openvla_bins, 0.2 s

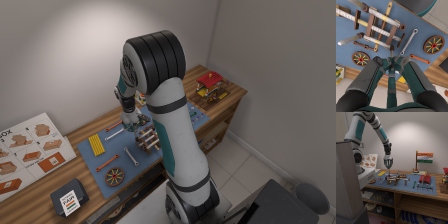R -181 87 867, 0 68 73, -98 13 -13, 4, tips 0 -9 147, 10 -3 147, 7 9 147, -6 8 147, -9 -3 147. Base. Camera 887, 0 -67 -74

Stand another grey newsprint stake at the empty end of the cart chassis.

128 131 131 128 128 128 0 128 128 128 128 128 128 128 128 128 128 128 128 128 128 128 128 128 128
